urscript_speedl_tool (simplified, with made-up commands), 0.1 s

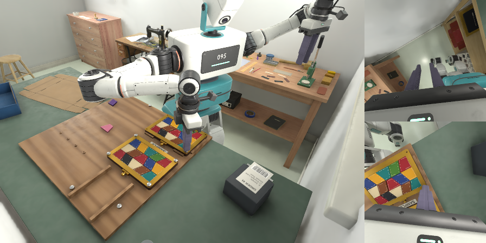R 27 547 558, 0 100 0, 28 0 -96, 0. L 525 341 887, 0 100 0, -86 0 -52, 29. Base. Camera 602, 1 61 79, 100 -2 0

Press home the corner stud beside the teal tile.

right: speedl(in_tool([0.000, 0.000, 0.024, 0.00, 0.00, 0.00]), a=5)
right: rq_move(255)
left: speedl(in_tool([0.000, 0.000, 0.000, 0.00, 0.00, 0.00]), a=5)
left: rq_move(197)
set_base([0.000, 0.000, 0.00])
